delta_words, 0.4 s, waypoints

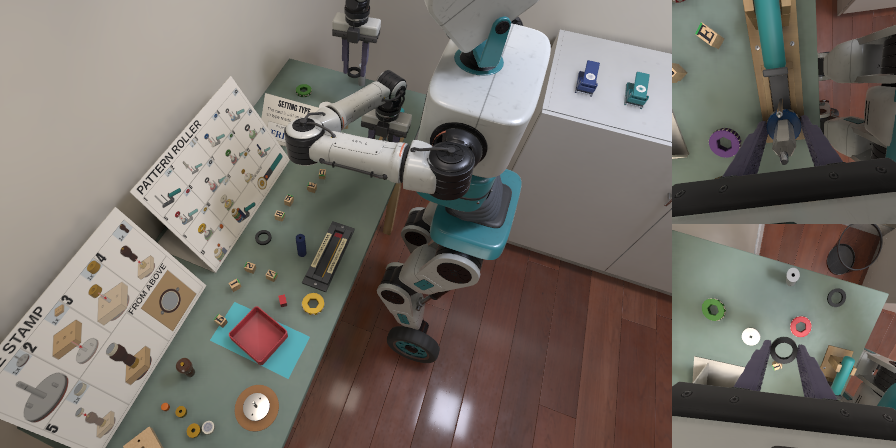R 59 889 1156, 0 100 0, 96 0 -27, 42. L 139 1007 911, 0 100 0, 94 0 -34, 55. Base. Camera 1859, 0 83 55, 100 0 0

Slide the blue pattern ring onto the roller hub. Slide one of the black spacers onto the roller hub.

R right 0 close 10 L right 0 tipaway 0 open 15 B500500500
